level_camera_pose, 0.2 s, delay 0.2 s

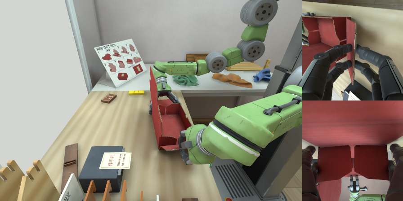R 71 448 653, 10 62 -78, 99 -1 12, 126, tips 18 -78 145, 18 78 145, -18 78 144, -18 -78 144. L 111 370 332, -9 79 60, 10 61 -79, 0, tips 18 7 146, 18 -7 146, -18 -7 146, -18 7 146. Base. Camera 1258, 0 51 86, 100 1 0
R518612413510562422599499512126t500500500i500500500m500500500r500500500 L528593333491579560510561421000t500500500i500500500m500500500r500500500 B500500500

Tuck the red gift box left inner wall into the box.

Rm500473507r500526507 L526589344497598520512520403000t500489495i500516492m500516492r500485492
